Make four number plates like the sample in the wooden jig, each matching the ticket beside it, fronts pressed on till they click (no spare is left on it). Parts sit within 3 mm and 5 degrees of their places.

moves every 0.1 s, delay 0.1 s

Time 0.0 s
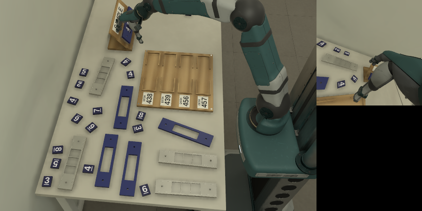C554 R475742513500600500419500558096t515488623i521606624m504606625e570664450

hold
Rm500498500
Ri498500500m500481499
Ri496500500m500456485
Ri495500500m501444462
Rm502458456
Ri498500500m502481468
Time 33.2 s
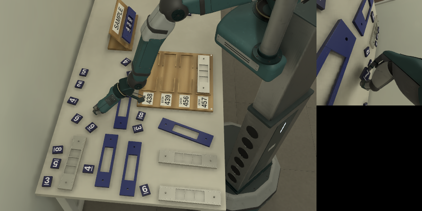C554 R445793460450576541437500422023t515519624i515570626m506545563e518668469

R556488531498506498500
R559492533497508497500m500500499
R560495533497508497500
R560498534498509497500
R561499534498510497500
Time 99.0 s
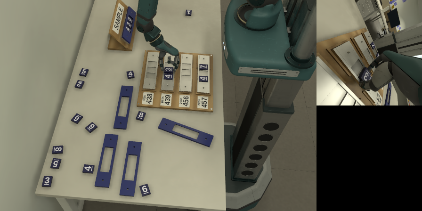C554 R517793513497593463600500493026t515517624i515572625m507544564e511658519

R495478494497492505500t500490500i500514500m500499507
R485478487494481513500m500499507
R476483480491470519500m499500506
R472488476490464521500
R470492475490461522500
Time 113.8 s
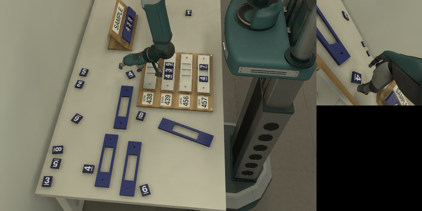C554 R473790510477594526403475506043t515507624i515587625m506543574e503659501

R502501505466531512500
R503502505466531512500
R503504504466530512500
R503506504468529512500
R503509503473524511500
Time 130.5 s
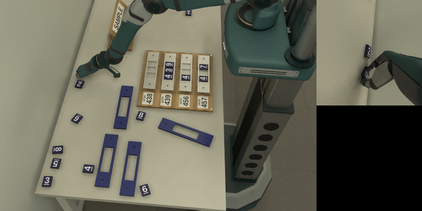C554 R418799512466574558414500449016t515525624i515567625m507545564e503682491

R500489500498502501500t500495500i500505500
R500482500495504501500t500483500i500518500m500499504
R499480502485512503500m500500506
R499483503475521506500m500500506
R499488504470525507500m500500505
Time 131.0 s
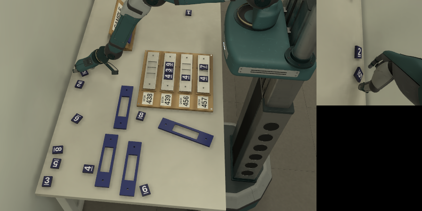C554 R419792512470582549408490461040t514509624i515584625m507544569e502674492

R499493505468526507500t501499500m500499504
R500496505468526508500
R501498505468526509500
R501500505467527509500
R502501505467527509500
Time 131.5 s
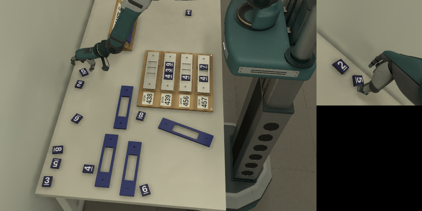C554 R419790513471595509407470521043t515507624i515586625m507543574e502671496

R502502504468526509500
R502503504468525510500
R503505504468525510500
R503507503469524509500
R502509502475519508500
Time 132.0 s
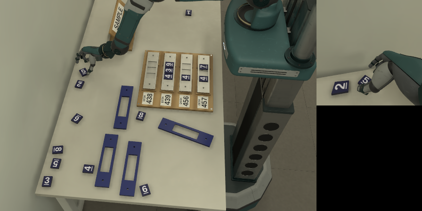C554 R419791513453584474432483571043t515507624i515586625m507543574e504675498

R502510502483513506500
R502506502491507503500
R501502501
hold
R500500500
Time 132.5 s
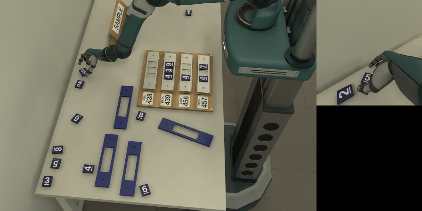C554 R419794514439571464449501586043t515507624i515586625m507543574e505680499

R500501500t500506500i500493500
R500507501t500512500i500487500
R499513501i500487500
R500514501t500510500i500490500
R500509500t500508500i500495500
R500504501t500499500i500498500
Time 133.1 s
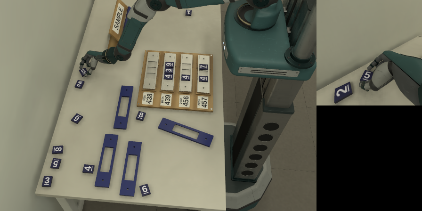C554 R419798514440571464449500586025t515518624i515573625m507543574e506685498

Rt500502499i501494499m500500498
Rt499503499i501493499m500500497
R501501500t500507499i501492499m500500497
R500501499502498498500m500500497
R497499499511489486500t499508499m500500497
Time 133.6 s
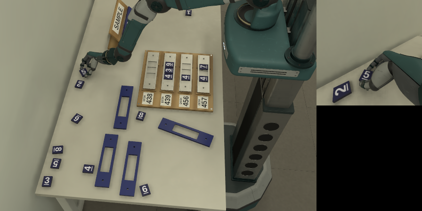C554 R419799514439571464449500586023t516519624i516570625m507543571e506686498

R494498499520477474500t499507499m500500497
R494498498523471473500t498507499m500500497
R496499498522470479500
R497500497521470484500t497506499i500493499m500500497
R497500497521470488500
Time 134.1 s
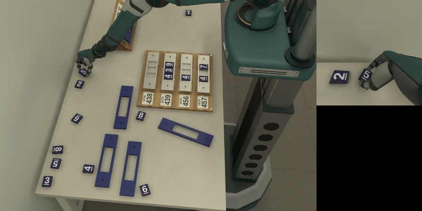C554 R418799514481595476420499560022t517520624i516570625m507543567e505680498

R497500497520470491500
R498501496520471494500t499507499m500501499
R499501495521471497500t500506500i501494499
R500502495522470499500
R501503495524470501500t501507499
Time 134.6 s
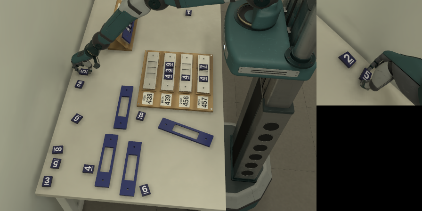C554 R418799513501600507401500514023t515519624i515570626m507544564e504681495

R503503496525471504500i501493499
R504505496529471509500
R504505496530473511500
R503504497520483508500
R501501499
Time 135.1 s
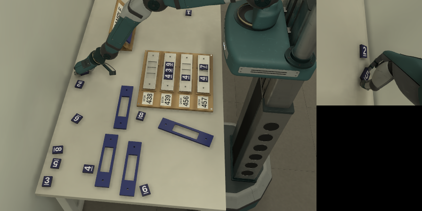C554 R418799513474581552410500456023t515520624i515570626m507544564e503680492

R502491500
R505481500
R517476500499501500500t501505500i501495499
R532477500498503499500t501504500i501496499m500500502
R547482500497504499500i501495499
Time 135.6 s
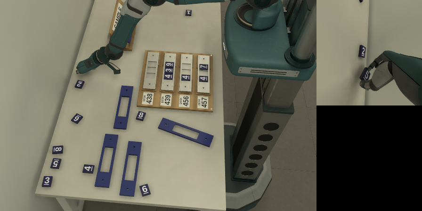C554 R422793512469577556412500452023t515519624i515570626m507544564e502671492

R558487501496505499500t500506499i500494499
R565491501496506498500t500509499i500492499
R568494501496506498500i501491498m500500499
R570497501496507498500m500500498
R570499502496508498500
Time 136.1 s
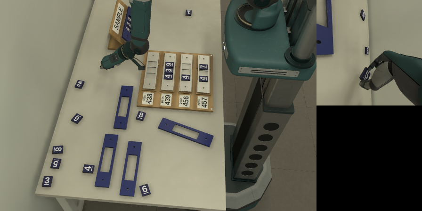C554 R453786511476581553409499460023t515519625i515570626m507544566e502654495

R570499502496508498500
R570500502496509499500
R570501501496510499500
R570502501496510499500
R570502502496511499500
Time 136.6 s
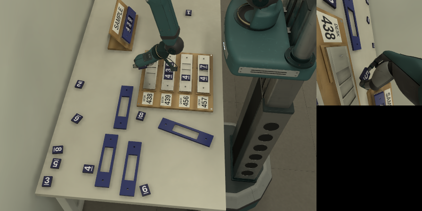C554 R490786511486586549403499474023t515519625i515569625m507544564e504653503

R570503502496513499500
R569504501496514499500
R566506501496515499500
R553510501497514499500
R537512501498511499500
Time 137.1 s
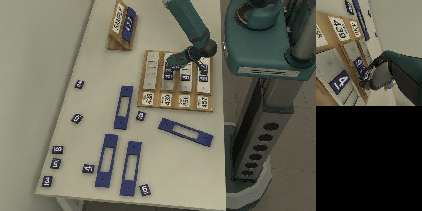C554 R527787510498589545400499497023t515519625i515569625m507544564e510667517

R519508501t501507499i500494499
R507503501500502500500t501505499i500496499m500500501
Rm500500502
Rt501506499m500500503
Rt500506499
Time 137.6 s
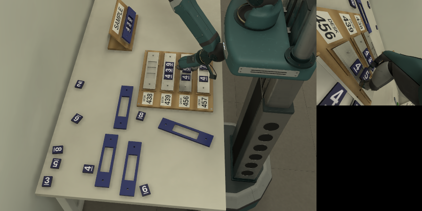C554 R537791511503590543400500508023t516519625i515570625m507544565e515675523

hold
R499501500501499500500
R498503499501498500500
R497505499501498500500
R498506500
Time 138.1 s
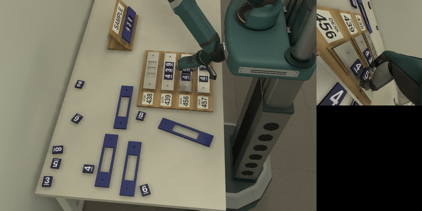C554 R536791511503590544400500506023t516519624i515570625m507544567e515676522

R500505500
hold
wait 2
R500500500
R501500500501499500500
hold
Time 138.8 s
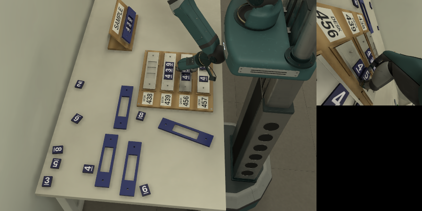C554 R536793510502590544400500505023t516519624i515570625m507544567e515678522

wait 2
Rt500502500i501497500
R500499500t499500500i500499500
R500498500t500498500i500502500
R499497499t500496500i500504500
R495491497499499501500t500490500i500513500m500500502
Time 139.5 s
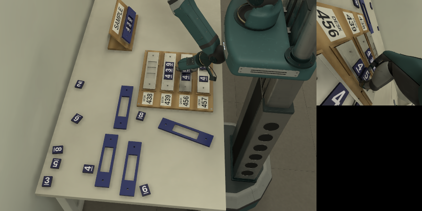C554 R536793510502589545400500505025t515518625i515571626m507544567e515678522

R487485494497498502500t500492500i500511500m500499504
R471486486493497504500t500496500m500499505
R455490478489496506500i500502500m500500505
R446494473487497506500
R443496470486499506500
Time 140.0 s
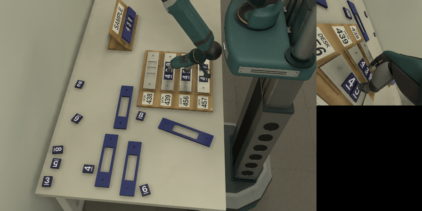C554 R524787505495593536400494501038t515510625i515583626m507543572e507668511

R442497470485501506500
R442498470485502505500
R442498470485503504500
R441499469484505503500
R441499470484506503500
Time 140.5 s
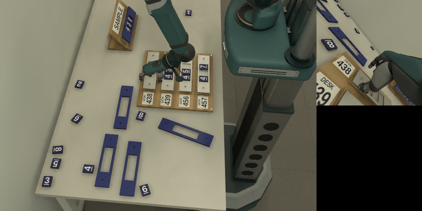C554 R493786488486598511401486506038t515511625i515583626m507544574e501654490

R442499470484507503500
R443500470484508502500
R442501471484508502500
R442501471485509502500
R443502471484509501500
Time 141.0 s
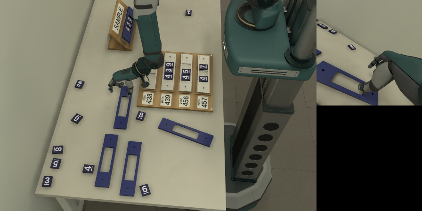C554 R461786471482597484404486523038t515511625i515583626m507544574e500652477

R443504471484510501500
R443506472484510500500
R446508474485509500500
R453510477487509500500
R466513484491506501500
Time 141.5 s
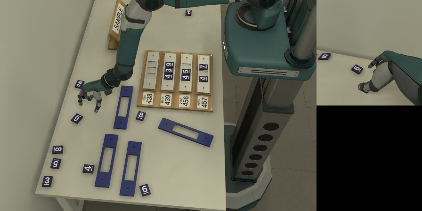C554 R430789455477589460410496543038t515511625i515583626m507544574e499662469

R480514491495504501500
R492510498497502501500
R498504501
hold
hold
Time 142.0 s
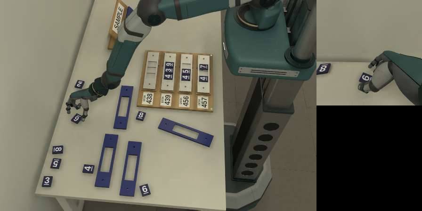C554 R420794449474584453413500549038t515511625i515583626m507544574e501673467

hold
hold
R500500501
R500500502
hold
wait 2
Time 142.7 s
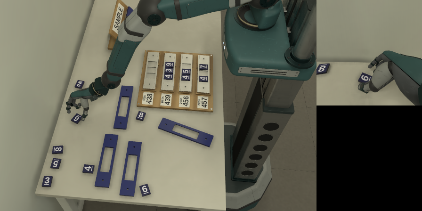C554 R420794450473584453413500549038t515511625i515583626m507544574e501673467

R500508500t500512500i500489500
R500514500
R500514500t500511500i500488500
R500509501500500500500t500509500i500493500
R500504501t500503500i500493500
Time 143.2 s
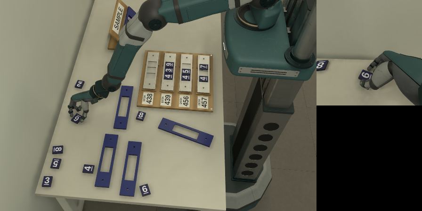C554 R420799450473584453413500549021t515522625i515571626m507544574e502678467

Rt499504500
Rt499501499i500496499
Rt500506498i501493498m500499499
R502503500498501500500t500508498i501492498m500500497
R503504501490508506500i501492498
R504504502483513511500m500500497
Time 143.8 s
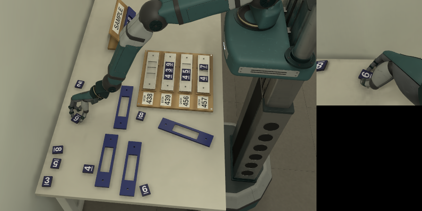C554 R420799450471583452414500551016t516525624i515567625m507544572e502679467

R504504501486510509500m500500497
hold
Rm500500497
hold
R500501500t500505499i501495499m500500498
Rt500502500i500498500m500500501
R500500500t500499500i500501500
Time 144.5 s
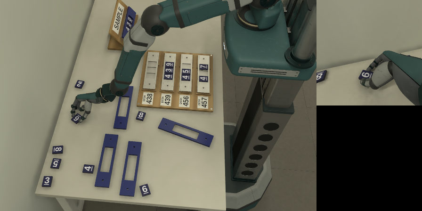C554 R420799450457571444421500561016t516524624i515567625m507544567e503684467

Rt500497500i500503500
R500498500t500495500i500505500
R500489500502499500500t500483500i500519500m500500502
R500481500506496501500i500518500m500500504
R499480499516489501500t499489500i500513500m499500505
R499483497526481502500i500504500
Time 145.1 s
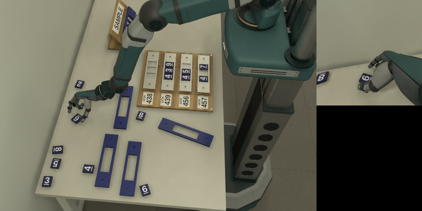C554 R420794450459574447418495557041t516509625i515585626m507544571e502679467

R498488495532476502500
R498493495534475502500m500500501
R499495495534474503500
R500497495534474503500
R501499494534474504500
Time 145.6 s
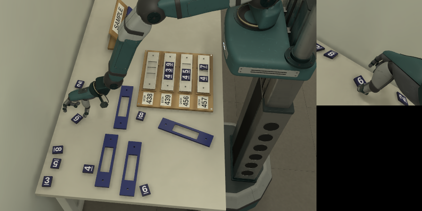C554 R420790450471594484404471505044t515507625i515587626m506544574e500670465

R501500494533474504500
R501501495533473504500
R501503495533473504500
R502505495532474504500
R502506496530475504500
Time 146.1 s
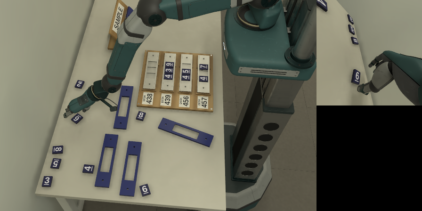C554 R420791449461588526420481443044t515507625i515587626m506544574e501669462

R502508498525480504500
R502510499517486503500
R501508499509493501500
hold
hold
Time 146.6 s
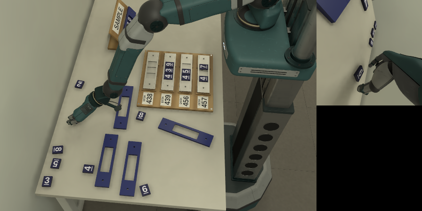C554 R420794448447575540439500421044t515507625i515587626m506544574e502673459

R501500500500500500500
hold
R500501500t500505500i500496500
R500507501500500501500t500511500i500490500
R501514501
R500514500t500510500i500490500
R500510500t500509500
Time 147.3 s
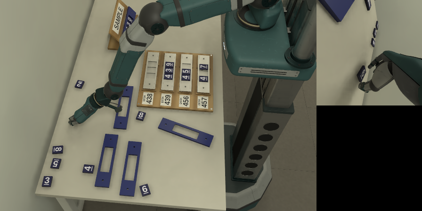C554 R420797449447574541439500421032t515515625i515579626m506544574e502677460

Rt500503500i500494500
Rt501503500i500495500
Rt501500499i500496499
Rt501505499i501493499m500500499
R500501500499501498500t501507498i501492498m500500497
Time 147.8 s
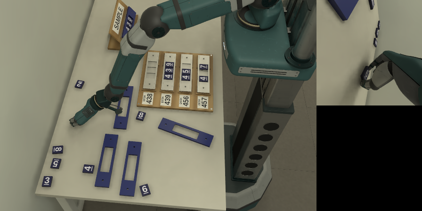C554 R420799448447574540439500421023t514521624i515573626m506544574e503679460

R498500501491509490500t501508499i501492499
R496499502483518482500m500500497
R496498502480523481500m500500497
R497499503482522484500t502507499m500500497
R498500502490514491500
